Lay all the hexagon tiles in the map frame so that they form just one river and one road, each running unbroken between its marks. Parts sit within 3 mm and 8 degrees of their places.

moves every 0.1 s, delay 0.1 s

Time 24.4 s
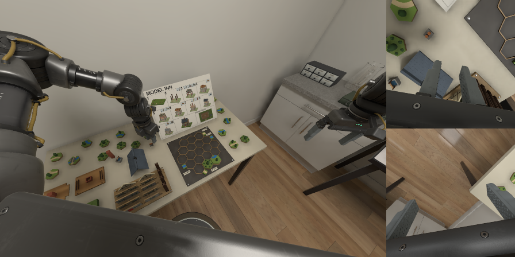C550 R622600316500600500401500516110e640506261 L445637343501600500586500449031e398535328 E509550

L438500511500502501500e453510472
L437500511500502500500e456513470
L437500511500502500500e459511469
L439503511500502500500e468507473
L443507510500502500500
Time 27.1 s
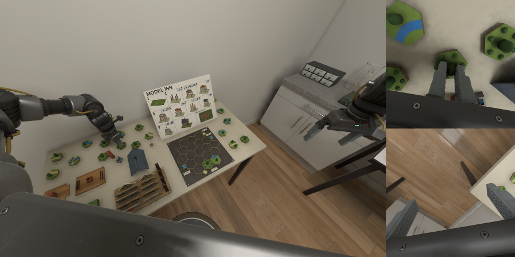C550 R622601316500600500401500516110e640506262 L394663353500600500582500442015e370556310 E509550

L500493500
L500485500
L502475500500499500500
L504469499
L509461499499498500500
L513456499499497500500
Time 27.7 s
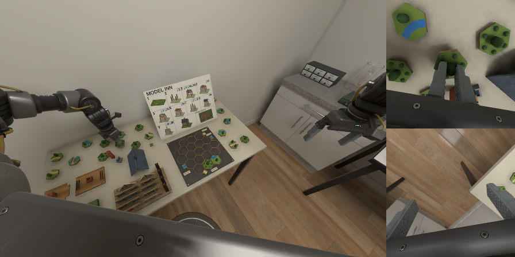C550 R622601316500600500401500516110e640506262 L394655353500600501582500443015e368552308 E509550

L522454498e504476502
L530456497500497500500e506475504
L542467496
L551480494499497500500
L557493494
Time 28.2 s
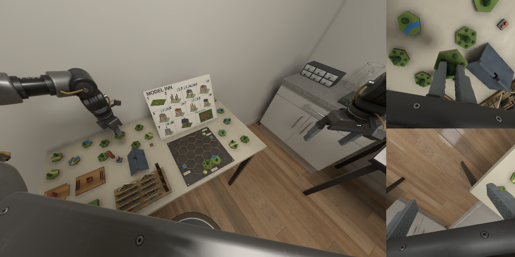C550 R622601316500600500401500516110e640506262 L408634352500600501585500447015e372541311 E509550

L559498494499497500500
L559502494500497500500
L559503494e539498528
L559505494500498500500
L559507494500498500500
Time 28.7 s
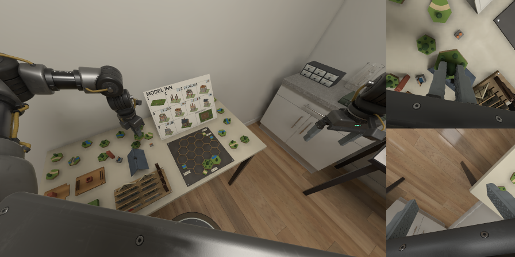C550 R622601316500600500401500516110e640506262 L434633349500600500587500450015e385541322 E509550

L558509494500497500500
L557512494500497499500
L557513495500497499500
L556515494e552511517
L554517494500498500500e553513514
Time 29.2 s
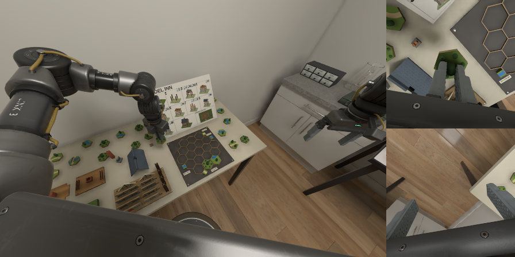C550 R622601316500600500401500516110e640506262 L462638346500600500589500454015e408544333 E509550

L550519495500498500500e548513511
L543521495500497500500
L534523497
L521525497501498499500
L511524499
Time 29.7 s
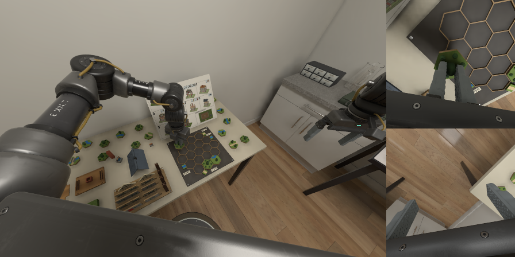C550 R622601316500600500401500516110e640506262 L484648344499600499591501458015e430552338 E509550

L504520499
L501515500500500500500
L500508500
hold
hold
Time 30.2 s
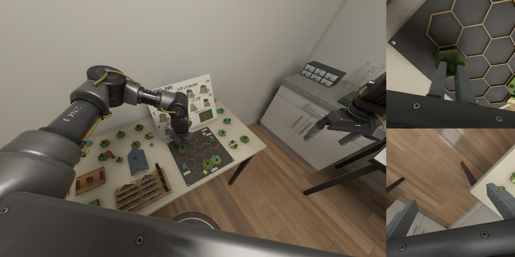C550 R622601316500600500401500516110e640506262 L487656343500600500591500459015e434558338 E509550

L499500500
hold
hold
L499503500
L499507500500499500500
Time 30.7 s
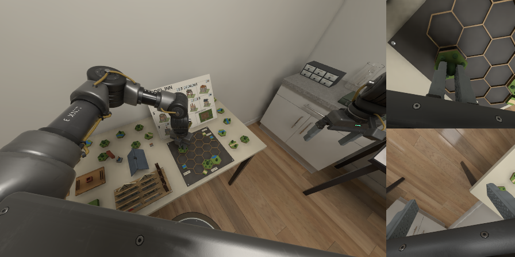C550 R622601316500600500401500516110e640506262 L487657344500600500591500459015e434558338 E509550

L499509500
L500509500
L500508500
L500507500
L500504500
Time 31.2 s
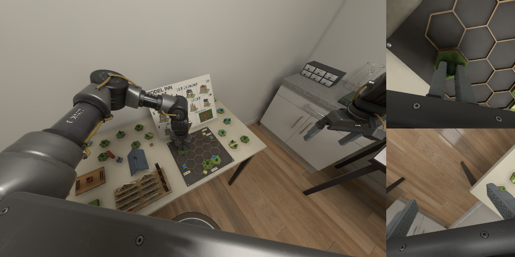C550 R622601316500600500401500516110e640506262 L487661344500600500591500459015e434561338 E509550

hold
hold
L500501500500500500510
L500501500500500500509
hold
hold
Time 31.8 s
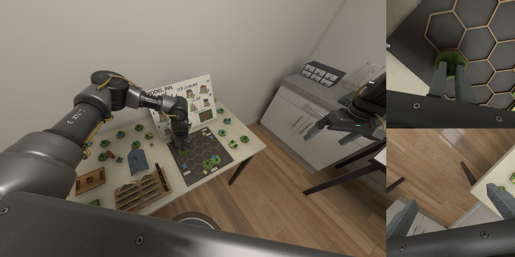C550 R622601316500600500401500516110e640506262 L487661344500600500591500459021e434562338 E509550

hold
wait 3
L500493500
L500485500
L499475500500499500500
L497469499500498500507
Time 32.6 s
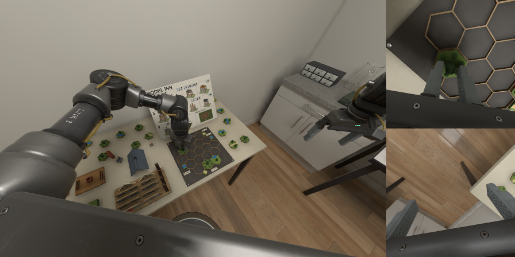C550 R622601316500600500401500516110e640506261 L487659344500600500591500459024e434560338 E509550

L493463501500497500500
L486459502500497500500
L472463504500497500500
L458470506500497500500e461468493
L447483507499496501500e456472490
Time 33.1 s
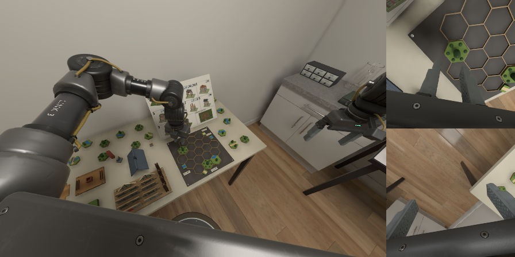C550 R622601316500600500401500516110e640506262 L482642344500600501593500463031e426549338 E509550

L443493508499496500500e454481487
L442500508499497500500
L442499509500497500500
L442500508500497500500
L441500508500496501500
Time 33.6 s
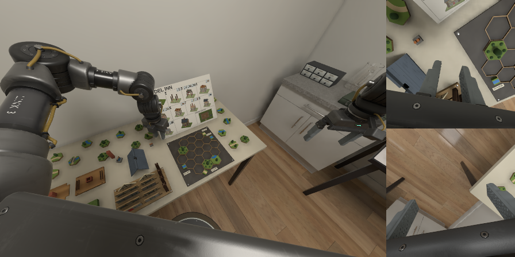C550 R622601316500600500401500516110e640506261 L455638348500600500595500469031e404541332 E509550

L441500508500496500500
L442500508500496500500
L445504508500497500500
L449508507500497501500
L460517506500497501500
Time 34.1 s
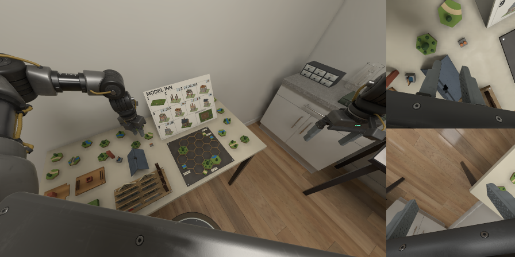C550 R622601316500600500401500516110e640506262 L428638352501600500597499474031e383542320 E509550

L471524504500496501500
L484528502
L494526501
L499521500
L500515500
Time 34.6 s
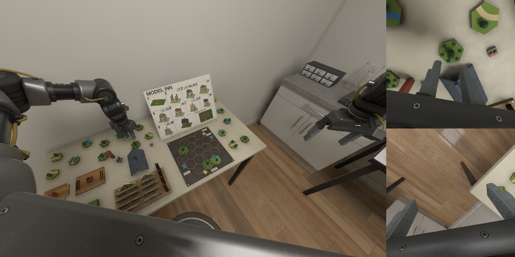C550 R622601316500600500401500516110e640506261 L415649354500600499598500479031e378549317 E509550

L500508500
hold
hold
hold
L501509500
L501518501
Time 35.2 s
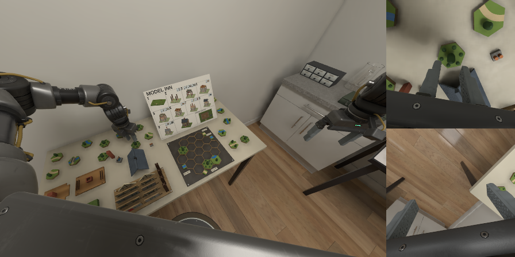C550 R622601316500600500401500516110e640506262 L415653354499600500598500479031e378551318 E509550

L500525500500500499500
L500523501501500499470
L500516500
L500508500
L500502499
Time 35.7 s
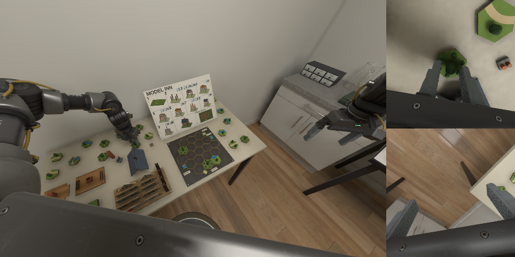C551 R622601316500600500401500516110e640506261 L415662354500600500598500479030e380557319 E509550

hold
hold
hold
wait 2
L500492500
L500484500
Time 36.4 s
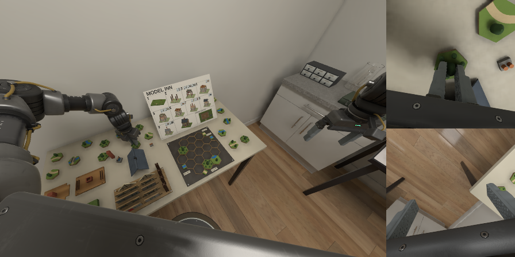C550 R622601316500600500401500516110e640506262 L415663354500600500598500479015e380557319 E509550

L500473501500502500500
L501467501499503500500e498478498
L503458504499504500500
L507454507499504501500
L518452512500504501500
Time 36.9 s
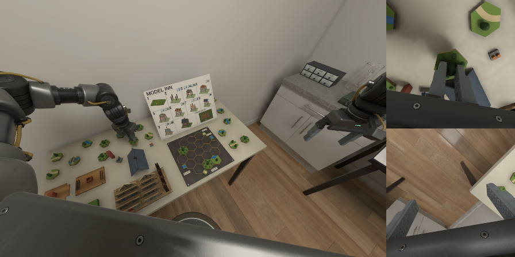C550 R622601316500600500401500516110e640506262 L415650355501600500597500475015e378549318 E509550

L530456513500504500500
L543470505500505500500
L552485493500505500500
L556496481499504500500e532494519
L556500475499504500500
